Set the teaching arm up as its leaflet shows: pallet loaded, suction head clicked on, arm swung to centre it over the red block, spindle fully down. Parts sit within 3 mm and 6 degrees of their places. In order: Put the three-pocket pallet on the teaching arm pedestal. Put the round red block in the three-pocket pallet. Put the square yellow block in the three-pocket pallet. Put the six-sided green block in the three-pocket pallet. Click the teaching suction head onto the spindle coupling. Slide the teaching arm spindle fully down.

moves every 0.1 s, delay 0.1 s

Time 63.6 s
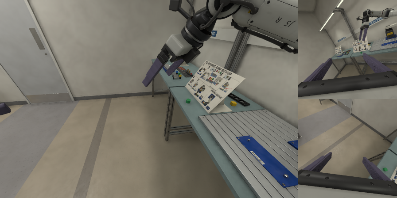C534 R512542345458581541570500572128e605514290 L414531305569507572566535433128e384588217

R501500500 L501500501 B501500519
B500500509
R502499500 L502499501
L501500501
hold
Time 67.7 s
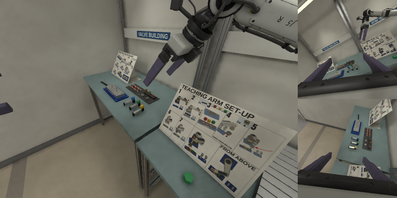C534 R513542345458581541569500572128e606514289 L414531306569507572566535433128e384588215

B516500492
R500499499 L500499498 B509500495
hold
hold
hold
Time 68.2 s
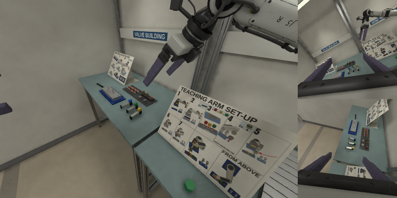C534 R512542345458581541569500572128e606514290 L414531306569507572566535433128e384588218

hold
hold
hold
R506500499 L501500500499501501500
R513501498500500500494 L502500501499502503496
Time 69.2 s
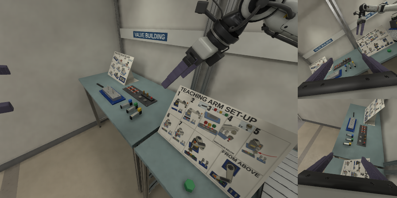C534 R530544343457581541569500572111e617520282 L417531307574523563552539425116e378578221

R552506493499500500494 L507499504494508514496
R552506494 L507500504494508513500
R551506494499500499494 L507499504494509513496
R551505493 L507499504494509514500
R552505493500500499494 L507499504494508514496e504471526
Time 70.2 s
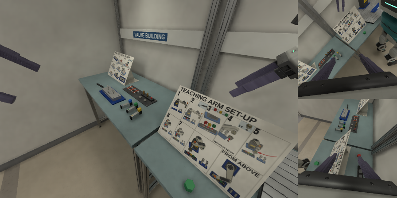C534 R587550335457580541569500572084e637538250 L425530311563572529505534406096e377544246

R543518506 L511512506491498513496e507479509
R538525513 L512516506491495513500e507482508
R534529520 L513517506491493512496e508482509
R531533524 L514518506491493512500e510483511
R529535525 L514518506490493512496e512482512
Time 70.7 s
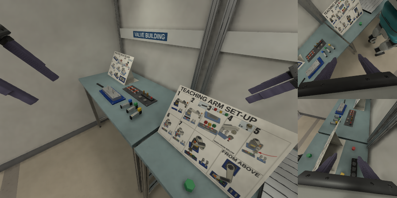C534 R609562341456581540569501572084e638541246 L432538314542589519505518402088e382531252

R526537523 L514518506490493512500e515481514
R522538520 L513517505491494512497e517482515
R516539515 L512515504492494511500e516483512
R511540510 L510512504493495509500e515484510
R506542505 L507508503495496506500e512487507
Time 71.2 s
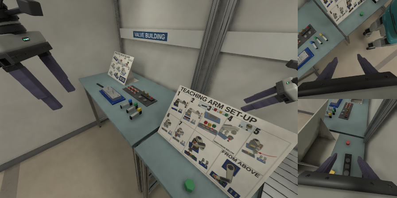C534 R621583351457581540569501572084e637540250 L439547317519598506515503401081e390522259

R503543503 L504505501497498504500e507492504
R501543501 Le503497502
R501542501 L500501500
R502538501
R502532501
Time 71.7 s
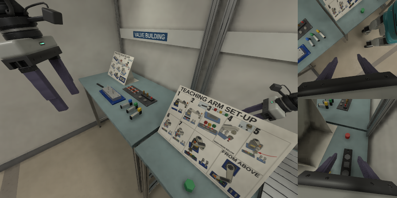C534 R623606352457581540569501572084e637541252 L440549318514599503517500402081e394518261

R501523501
R500514501
R500506500
hold
hold
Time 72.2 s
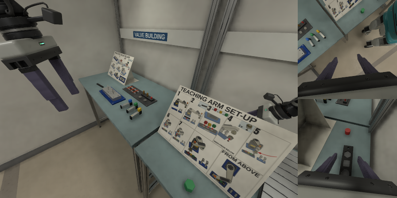C534 R623615352457581541569500572084e636542254 L440549318514599503517500401081e394518261

R500500500
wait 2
R501503499500500500497
R502506498
R503511498
R504515498
R505518498500500499489
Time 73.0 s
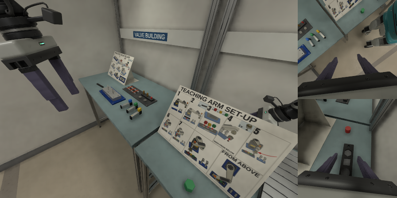C534 R624619352457581541569501572081e636542254 L440549318515599503517500401081e394518261

R504519497500500499487
R502516498
R501512499
R501509500
R500505500
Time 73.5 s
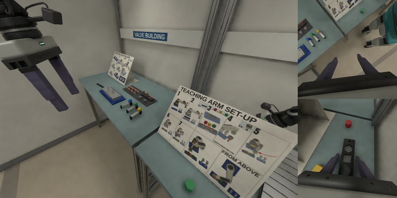C534 R625627351458581541569500572068e636543256 L440549318514599503517500401081e393518261

R499502500
R500501500
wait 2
R500500500500500500460
R500500500500500500460
R500500500500500500460
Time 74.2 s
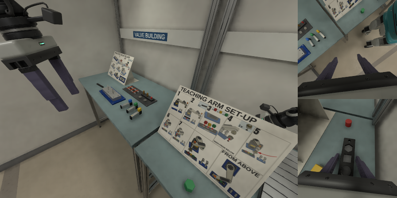C534 R625628351458581541569500572068e635543257 L440549318514599503517500401081e394518261

R500500500500500500460
R500500500500500500490
R500500500500500500490
R500499500500500500490
R500496500
R500492500
R500484500
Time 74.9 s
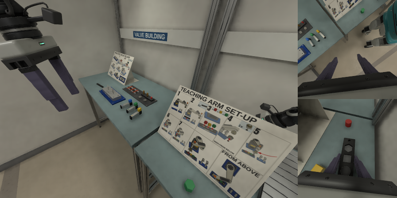C534 R625628351458581541569500572054e635543257 L440549318514599503517500401081e393518261

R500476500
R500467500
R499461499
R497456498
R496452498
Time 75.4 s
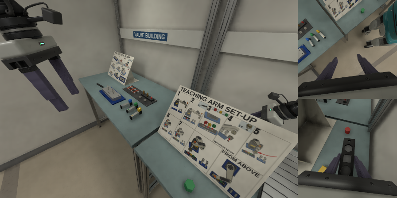C534 R625611350458581541569500572054e637542252 L440549318514599503517500401081e393518261

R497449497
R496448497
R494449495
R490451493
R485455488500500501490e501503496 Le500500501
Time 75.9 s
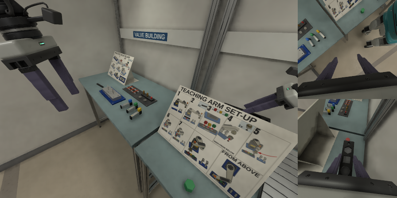C534 R623584348458581541569500572043e638540248 L440549318514599503517500401081e394518261

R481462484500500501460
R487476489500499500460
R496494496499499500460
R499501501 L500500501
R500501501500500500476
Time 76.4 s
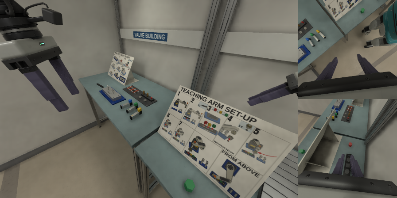C534 R617571344458581540569500572013e638541246 L440549318514599503517500401081e394518261

hold
hold
R501506501500500500511
R502513502500500500540
R504524503500501500540
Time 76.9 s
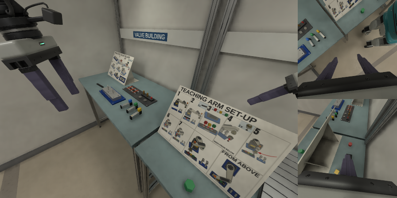C534 R617572344458581541569500572000e639541246 L440549318515599503517500401081e394518261

R505534505500502500540
R506543506500501500540
R507548506500501500540
R505551504501501500536
R504550503501501500500
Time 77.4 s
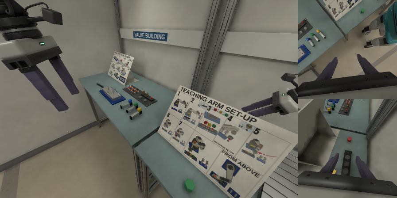C534 R620594347458581541570500571080e639542244 L440549318514599503517500401081e394518261

R504546503
R502539502
R501528501
R502516501
R501507500
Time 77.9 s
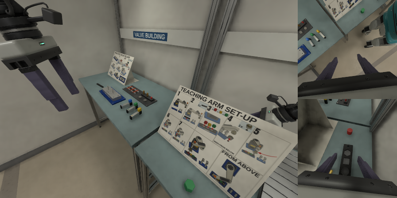C534 R621615348459581542571500570084e638542247 L440549318514599503517500401081e394518261

R500502500
hold
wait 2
R500503500500500500497
R500506500500500500491
R499511500
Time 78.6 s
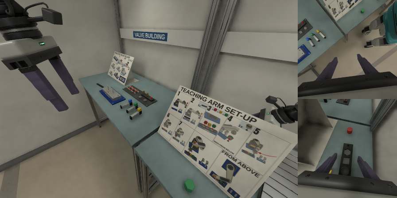C534 R622616348459581542571500570084e638542248 L440549318515599503517500401081e394518261

R499515500500500500486
R500518500
R500518500
R500515500
R500512500
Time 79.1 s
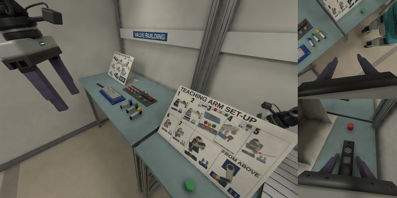C534 R621625348459581542571500570070e637542251 L440549318514599503517500401081e394518261

R500508500
R500505500500500500497
R500502500500500500497
R500500500500500500497
R500500500500500500497
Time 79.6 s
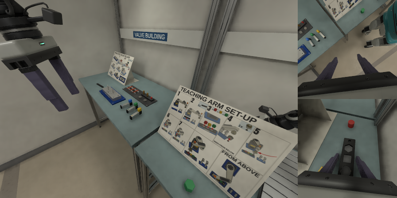C534 R621629348459581542571500570070e637543252 L440549318514599503517500401081e394518261

hold
R500500500
hold
hold
R500500500500500500460
R500500500500500500460
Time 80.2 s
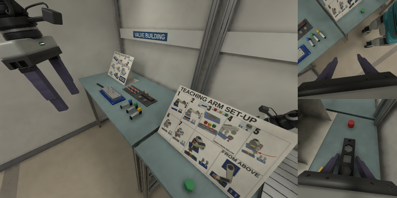C534 R621629348459581542571500570057e637543252 L440549318514599503517500401081e394518261

R500500500500500500490
R500500500500500500490
R500498500500500500490
R500495500
R500489501
R500483500
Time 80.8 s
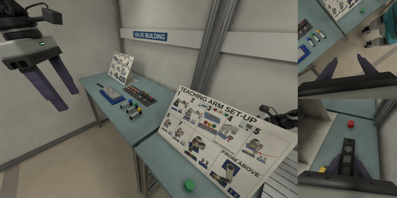C534 R621627348459581542571500570053e637543252 L440549318514599503517500401081e394518261

R500479499
R500477500
R500481500
R500488500
R500493500
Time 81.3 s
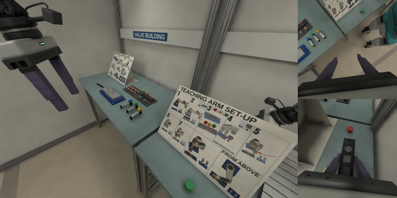C534 R621617348459581542571500570053e638542248 L440549318514599503517500401081e394518261

hold
hold
hold
R500494500
R500486500
R500475500
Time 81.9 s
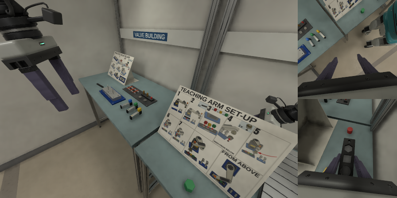C534 R621615348459581542571500570053e638542247 L440549318514599503517500401081e394518261

R499465500
R499456500
R499450499
R498448498
R496449497
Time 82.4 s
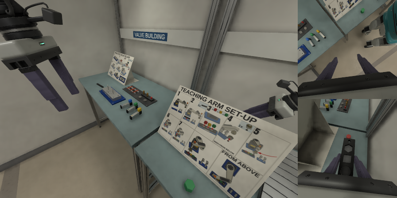C534 R621595348459581542571500570053e639541245 L440549318514599503517500401081e394518261

R491452493
R485456488
R479459482
R474461478
R472463477500500501500
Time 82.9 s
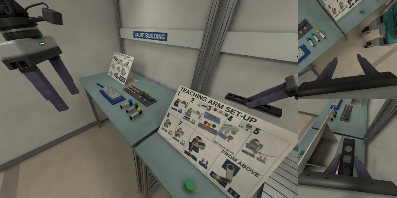C534 R615570342459581542571499570053e639540243 L440549318514599503517500401081e394518261

R471466479500501501500e500502498
R469472483500504501500e500502501
R465478489500507501500e499500504
R462486495499510501500
R460494501499514500500
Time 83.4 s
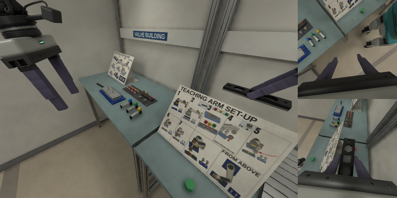C534 R598552333462581545576499565053e639540242 L440549318515599503517500401081e394518261

R458498504500516500500
R457499505501517501500
R458499505500517501500
R459500505500517501500e487484533
R458500504500517501500
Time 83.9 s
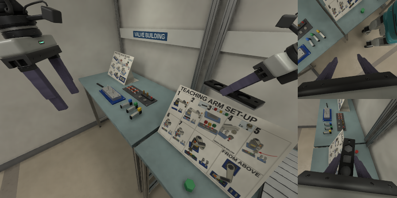C534 R576551335477581554592499539053e636537254 L440549318514599503517500401081e394518261

R458498504500517501500
R459500504500517501500
R459500504500517501500
R459500503500517501500
R458499503500518501500
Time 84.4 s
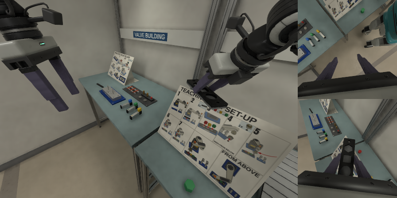C534 R553552337496581559600500508053e623526278 L440549318514599503517500401081e394518261

R458499503500518500500e447471535
R459499503500517500500e447463523
R463499502501515501500e452463512
R469499501501512501500e458468505
R479499501500509501500e469478502
